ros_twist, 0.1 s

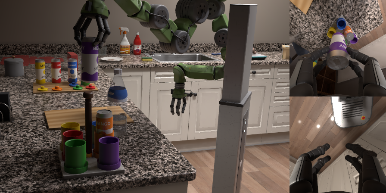R 246 -199 809, 0 0 -100, 12 99 0, 40, tips 18 -28 147, 18 28 146, -18 28 146, -18 -28 146. L 287 724 1310, 1 25 -97, -100 6 0, 39, tips 19 28 146, 18 -28 146, -18 -28 146, -18 29 146. Base. Camera -397 1824 1471, 38 -89 -26, -92 -40 3

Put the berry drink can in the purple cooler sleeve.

right_twist: {linear: {x: 0.000, y: 0.000, z: 0.000}, angular: {x: 0.00, y: 0.00, z: 0.00}}
right_gripper: {position: 0.040}
right_thumb: {thumb_x: 0.000, thumb_y: 0.000, thumb_z: 0.000}
right_index: {index_x: 0.000, index_y: 0.000, index_z: 0.000}
right_middle: {middle_x: 0.000, middle_y: 0.000, middle_z: 0.000}
right_ring: {ring_x: 0.000, ring_y: 0.000, ring_z: 0.000}
left_twist: {linear: {x: -0.214, y: 0.164, z: 0.052}, angular: {x: -0.04, y: 0.00, z: 0.51}}
left_gripper: {position: 0.024}
left_thumb: {thumb_x: 0.000, thumb_y: 0.000, thumb_z: 0.000}
left_index: {index_x: 0.000, index_y: 0.000, index_z: 0.000}
left_middle: {middle_x: 0.000, middle_y: 0.000, middle_z: 0.000}
left_ring: {ring_x: 0.000, ring_y: 0.000, ring_z: 0.000}
cmd_vel: {linear: {x: 0.000, y: 0.000}, angular: {z: 0.00}}
